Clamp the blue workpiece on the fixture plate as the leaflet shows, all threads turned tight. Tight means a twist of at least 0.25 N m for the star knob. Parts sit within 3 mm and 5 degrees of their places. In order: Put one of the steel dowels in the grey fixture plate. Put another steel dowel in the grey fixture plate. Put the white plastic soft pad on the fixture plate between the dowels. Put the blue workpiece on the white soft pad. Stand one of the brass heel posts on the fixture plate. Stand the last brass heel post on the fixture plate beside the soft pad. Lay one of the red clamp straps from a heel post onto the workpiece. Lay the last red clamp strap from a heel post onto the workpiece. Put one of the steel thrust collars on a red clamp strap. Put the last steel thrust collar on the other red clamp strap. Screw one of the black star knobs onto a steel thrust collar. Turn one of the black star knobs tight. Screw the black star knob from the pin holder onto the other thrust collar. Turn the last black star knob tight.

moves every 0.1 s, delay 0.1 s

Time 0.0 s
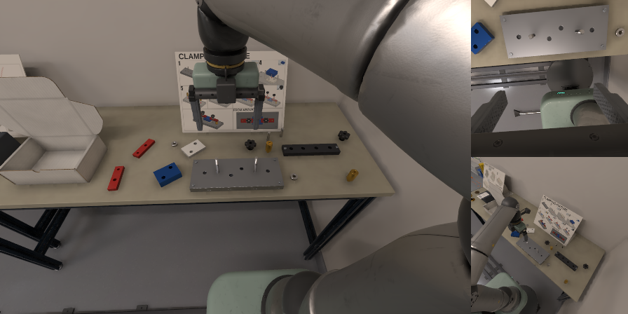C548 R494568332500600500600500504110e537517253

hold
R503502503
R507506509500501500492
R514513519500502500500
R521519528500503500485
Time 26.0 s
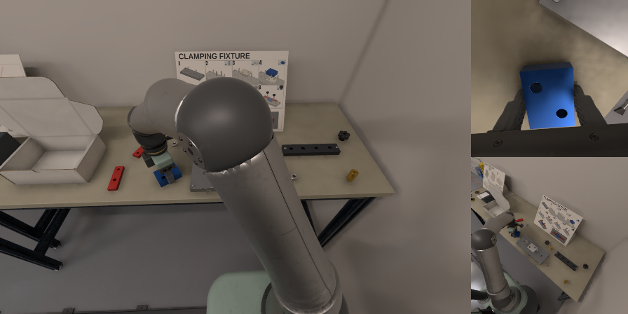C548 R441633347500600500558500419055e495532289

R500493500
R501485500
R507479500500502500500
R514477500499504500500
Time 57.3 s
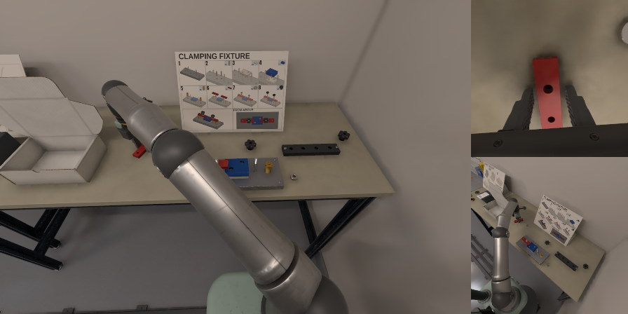C548 R411634379500600500592500461031e471569312

hold
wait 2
R500493500
R501485500
R508480498500495501500
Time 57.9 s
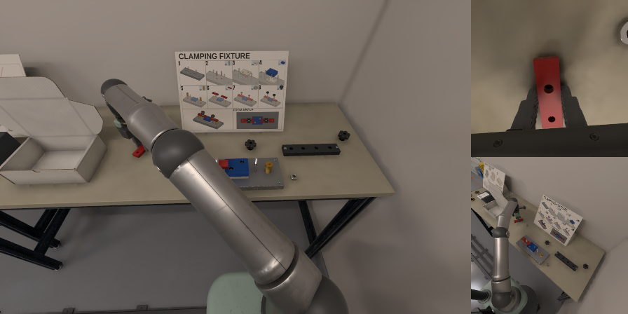C548 R411632379501600500592499462028e471569312

R518480495500489500500
R534480490500482500500
R546481487500476500500
R552482485500473500500
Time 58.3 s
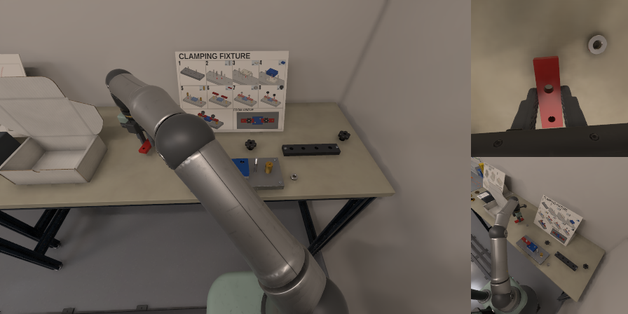C548 R422624376500600500598500482028e477557308

R552484484500473499500
R553484484500473499500
R553483485499472500500
R553484485499472500500
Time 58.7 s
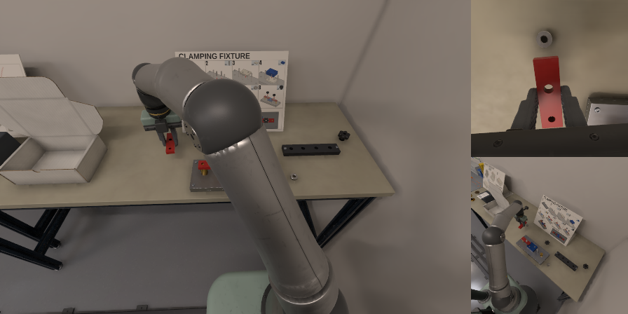C548 R445617369500600500597500524028e494537299

R553484485500473499500
R552484485500473499500
R553484486500472499500
R553485485499472500500
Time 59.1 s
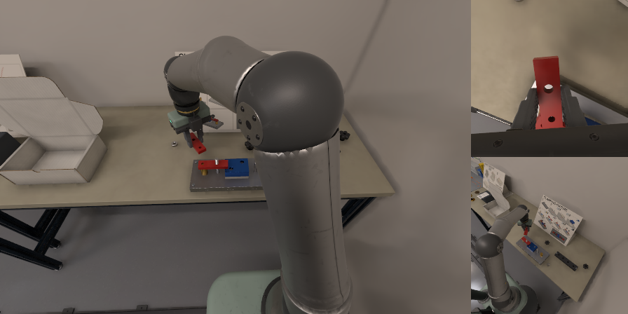C548 R468610363500600500578500562028e511526289

R552484485499473500500
R553484486500473499500
R553484485500472499500
R553486485500472500500
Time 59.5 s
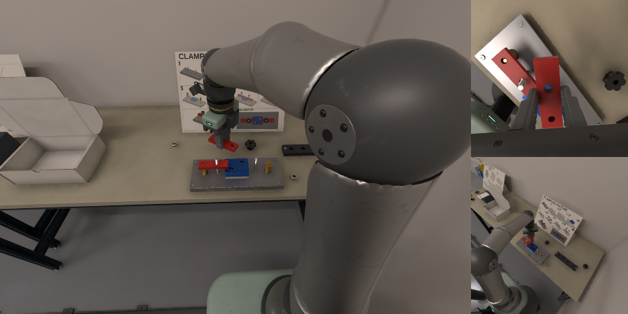C548 R492604356500600500545500589028e524520277

R553490486500473500500
R547500487500475499500
R538510489500478499500
R522515494500485500500
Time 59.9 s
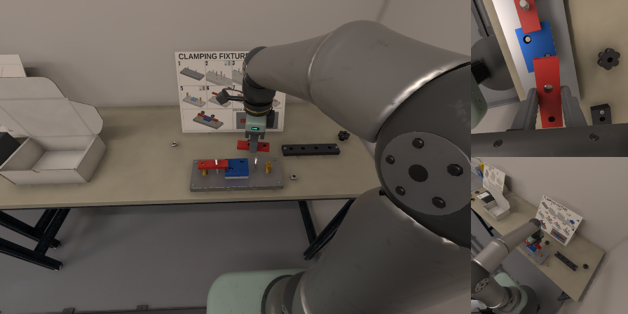C548 R513602349500600500507500600028e532517266

R508515498500493500500
R501510500500497499500
hold
hold
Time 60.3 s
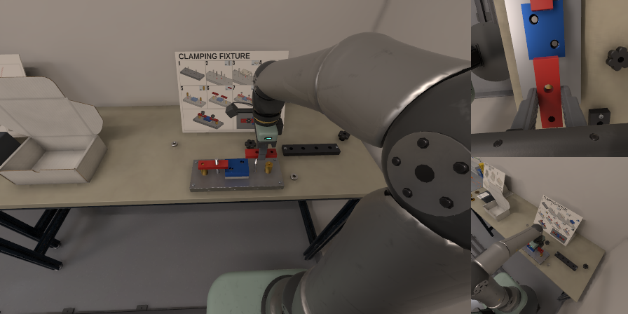C548 R517608348500600500496500600028e533517265

hold
R499503500
R499507500
R500511500
R500512500
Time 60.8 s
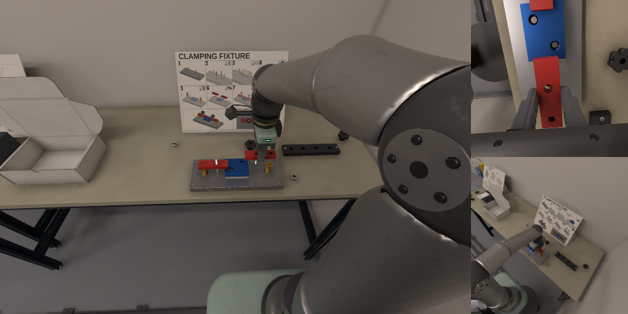C548 R517610348500600500496500600028e533517265

R500515501
R500517500
R500516500
R500511500
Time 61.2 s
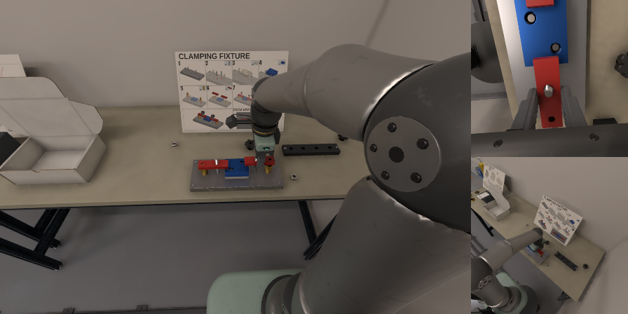C548 R517616348500600500496500600028e532518268

R500506500
hold
hold
R500501500500500500512
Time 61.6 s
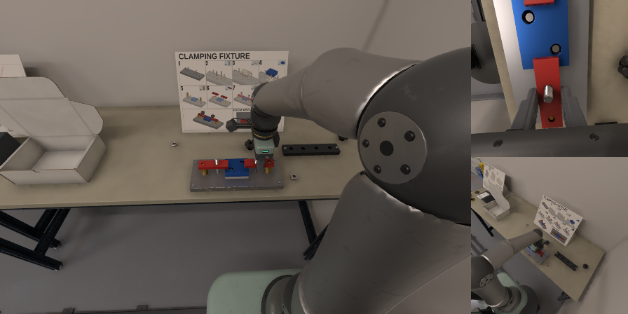C548 R517619349500600500496500600028e531518270

hold
hold
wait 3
R500493500
R502486500
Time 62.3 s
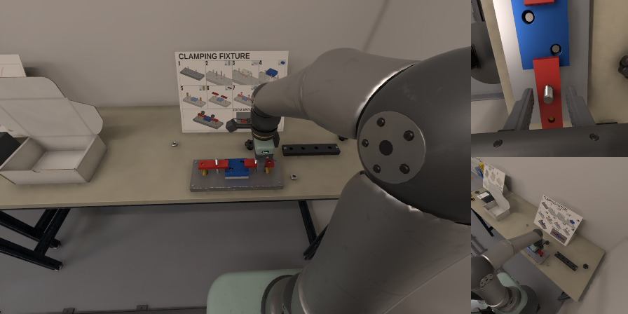C548 R517620349500600501496499600040e531518270

R510481499
R520480498500500500505
R533488497
R543500497
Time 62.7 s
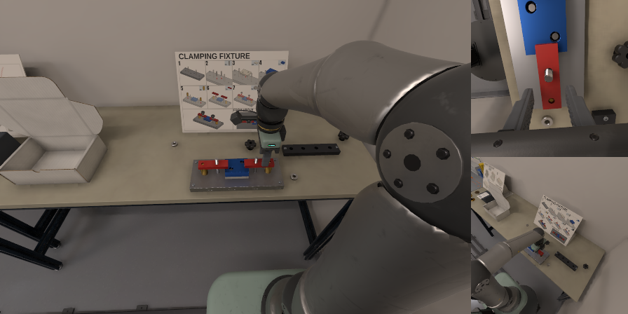C548 R522612348500600501496499600044e533517266

R545510497499500500500
R543517497499500500504
R536525497
R526529497
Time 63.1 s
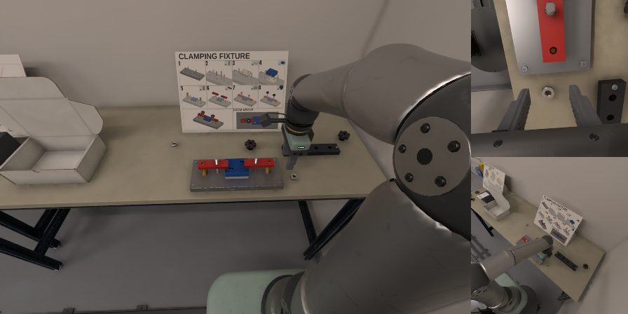C548 R541615347500600500496500600049e535517266

R514525499
R505517500
R500509500
hold
